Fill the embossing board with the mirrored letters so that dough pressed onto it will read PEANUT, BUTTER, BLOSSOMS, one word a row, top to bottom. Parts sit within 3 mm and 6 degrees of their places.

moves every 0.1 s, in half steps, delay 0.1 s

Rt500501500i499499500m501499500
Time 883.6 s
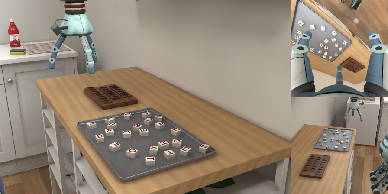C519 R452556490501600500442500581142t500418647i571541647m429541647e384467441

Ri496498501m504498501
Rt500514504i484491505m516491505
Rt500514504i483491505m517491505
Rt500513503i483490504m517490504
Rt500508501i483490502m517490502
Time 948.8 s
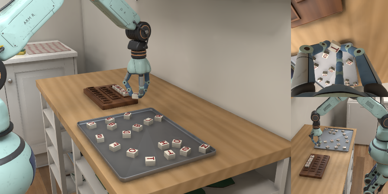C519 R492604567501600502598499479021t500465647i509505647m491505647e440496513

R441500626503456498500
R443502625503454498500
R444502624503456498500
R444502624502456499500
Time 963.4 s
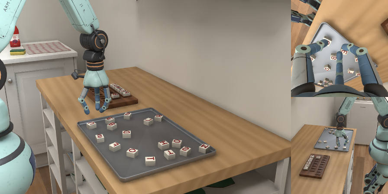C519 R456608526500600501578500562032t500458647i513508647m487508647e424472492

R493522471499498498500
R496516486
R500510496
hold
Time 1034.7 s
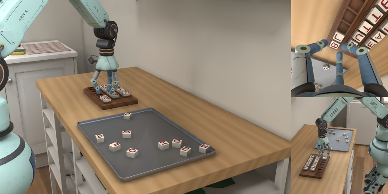C519 R462604575500600500590500543032t500458646i513507646m487508646e427489516

R537498383498528501500
R539500372497532499500
R540500370499532498500
R539500368500532500500
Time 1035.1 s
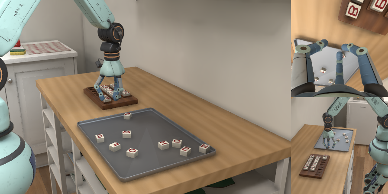C519 R470604548500600500598500522032t500458646i513507646m487508646e430481503

R539500368498532501500
R541500369497532499500
R541500369497532499500
R540500367497534499500
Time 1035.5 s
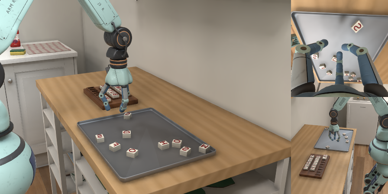C519 R480604515500600501600500494032t500458646i513507646m487508646e433474485

R540500370497532499500
R541500369497532499500
R541506371497532499500
R538512378497530499500
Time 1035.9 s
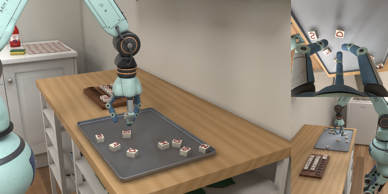C519 R488604489500600501596500472032t500458646i513507646m487508646e435473476

R534520397497524499500
R527524421499520498500
R519524445497514499500
R512520466497508499500
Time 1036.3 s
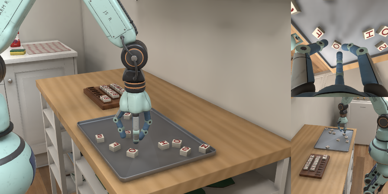C519 R495608468500600501590500456032t500458646i513507646m487508646e441476467

R506516484
R502510496
R500506500
hold
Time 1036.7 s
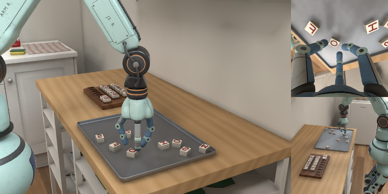C519 R496611465500600500589500454032t500458646i513507646m487508646e445478465

hold
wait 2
R498510501
R497518499
R497520499
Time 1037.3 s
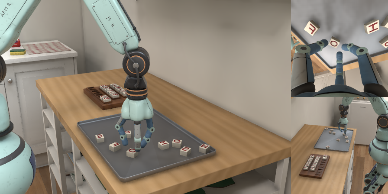C519 R495613465500600500589500454032t500458646i513507646m487508646e446479465

R500520500
R500516500
R500510500
R500504500
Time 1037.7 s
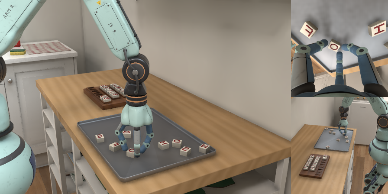C519 R495617465500600500589500454032t500458646i513507646m487508646e448481465

hold
hold
Rt500506500i497499500m502498500
hold
Rt500506500m503499500
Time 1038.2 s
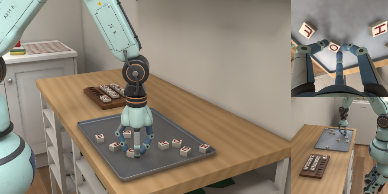C519 R495617465500600500589500454027t500463646i511507647m488507647e448481465

Ri497498500m503499500
Rt500504500
Rt500505500m502498500
Rt500506500i498498500m502497500
Rt500506499i498497500
Rt500506498i498496499m502496499
Ri497495498m503495498
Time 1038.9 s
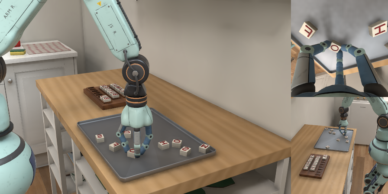C519 R495617465500600500589500454022t500466647i510506648m490506648e448481465

R500502500t500505498i497494497m504494497
hold
hold
hold
